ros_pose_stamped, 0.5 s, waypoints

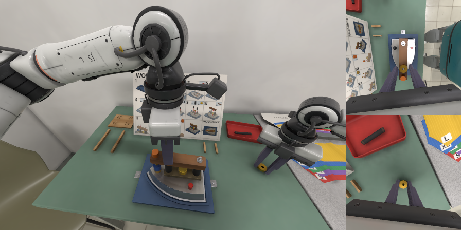R 408 -298 21, 0 0 -100, -60 -80 0, 27. L 333 44 167, 0 0 -100, -99 -14 0, 40. Base. Camera 155 10 444, 77 9 -63, 12 -99 0
right_pose: {position: {x: 0.4076, y: -0.2981, z: 0.0205}, orientation: {x: -0.949, y: 0.316, z: 0.002, w: 0.001}}
right_gripper: {position: 0.0269}
left_pose: {position: {x: 0.3331, y: 0.0444, z: 0.1672}, orientation: {x: 0.754, y: -0.657, z: 0.001, w: 0.000}}
left_gripper: {position: 0.0398}
base: {forward: 0.0000, left: 0.0000, turn_left: 0.000}

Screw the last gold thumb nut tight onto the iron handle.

right_pose: {position: {x: 0.3993, y: -0.2784, z: 0.1088}, orientation: {x: -0.989, y: 0.148, z: 0.000, w: 0.002}}
right_gripper: {position: 0.0000}
left_pose: {position: {x: 0.3419, y: 0.0945, z: 0.1973}, orientation: {x: 0.838, y: -0.546, z: 0.000, w: -0.001}}
